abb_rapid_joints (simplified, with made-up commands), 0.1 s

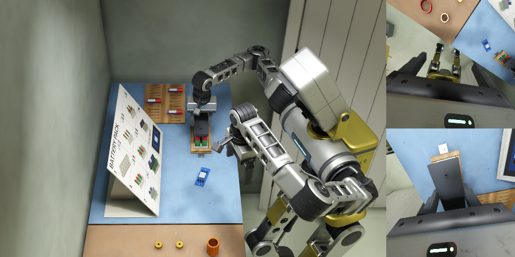R joints 122 104 -118 125 86 -96 -46, 282 -421 98, 1 0 -100, 94 -35 1, 55. L joints 126 19 -87 96 -54 100 -98, 341 23 335, 0 0 -100, 0 -100 0, 110. Torso joints 408. Base. Camera 831 918 1484, -26 -67 -70, -93 36 0
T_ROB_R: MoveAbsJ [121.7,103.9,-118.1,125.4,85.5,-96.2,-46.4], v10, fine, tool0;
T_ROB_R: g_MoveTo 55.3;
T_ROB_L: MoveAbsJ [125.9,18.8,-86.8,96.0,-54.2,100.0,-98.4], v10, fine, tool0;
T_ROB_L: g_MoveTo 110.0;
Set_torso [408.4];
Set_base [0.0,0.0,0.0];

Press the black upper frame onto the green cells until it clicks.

T_ROB_R: MoveAbsJ [121.1,104.2,-118.5,125.2,84.9,-95.3,-46.9], v40, fine, tool0;
T_ROB_R: g_MoveTo 37.5;
